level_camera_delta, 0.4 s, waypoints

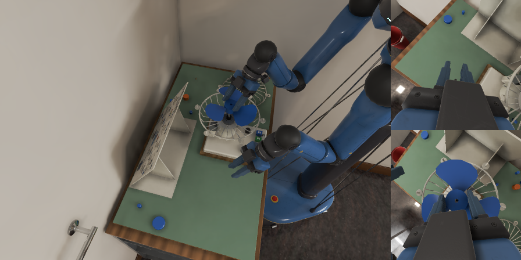R 140 707 614, -44 85 -29, -55 0 83, 53. L 140 779 362, -63 77 -14, -21 0 98, 28. Base. Camera 1806, 0 82 57, 100 0 0

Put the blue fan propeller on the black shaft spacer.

R501509502500497500490 L500500500 B500500500
